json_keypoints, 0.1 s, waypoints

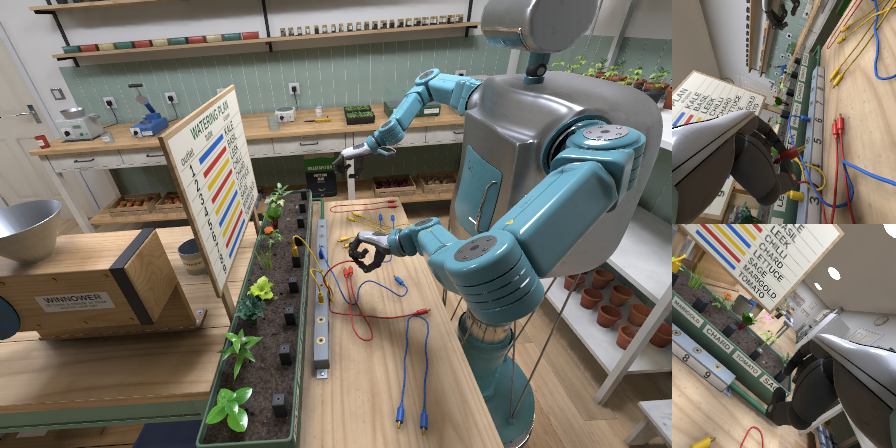R 444 -331 175, 36 0 -93, 93 0 36, 12, tips 17 28 106, 18 66 108, 6 44 74. L 442 77 110, 55 4 -84, -56 76 -34, 1, tips 17 -35 106, 19 -57 107, 6 -45 63. Base. Camera 479 717 652, 1 -84 -54, -100 3 -7
{"right": {"points": [401.1, -331.0, 287.1, 429.4, -331.5, 169.4, 459.3, -331.4, 180.9], "thumb": [17.4, 27.6, 106.5], "index": [17.7, 65.8, 108.0], "middle": [6.2, 43.6, 74.2]}, "left": {"points": [376.1, 72.3, 210.6, 436.1, 84.4, 106.8, 447.6, 68.9, 113.7], "thumb": [17.4, -35.2, 105.6], "index": [19.0, -56.7, 107.2], "middle": [6.4, -44.7, 63.1]}, "base": [0.0, 0.0, 0.000]}

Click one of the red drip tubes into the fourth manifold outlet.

{"right": {"points": [401.3, -332.8, 287.8, 428.3, -332.5, 169.8, 458.6, -332.5, 181.1], "thumb": [17.0, 26.8, 107.0], "index": [17.6, 66.0, 108.1], "middle": [6.2, 43.6, 74.3]}, "left": {"points": [410.6, 30.4, 182.1, 488.3, 83.1, 106.6, 500.0, 67.3, 110.4], "thumb": [21.0, -58.7, 89.8], "index": [23.2, -35.6, 91.1], "middle": [6.5, -44.4, 63.5]}, "base": [0.4, 0.3, 0.000]}
